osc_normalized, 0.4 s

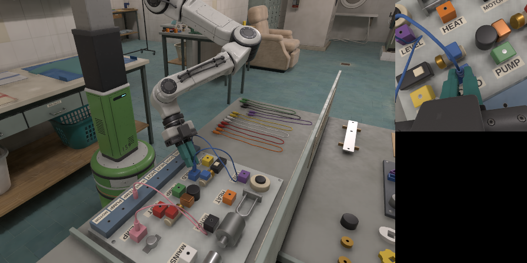R 661 -322 66, 60 -22 -77, -33 -94 0, 11. Base. Camera 1001 -837 535, -45 73 -50, 85 52 -1

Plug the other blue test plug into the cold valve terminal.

[-0.002, 0.004, -0.068, 0.000, 0.000, 0.000, 1.00, 0.000, 0.000, 0.000]
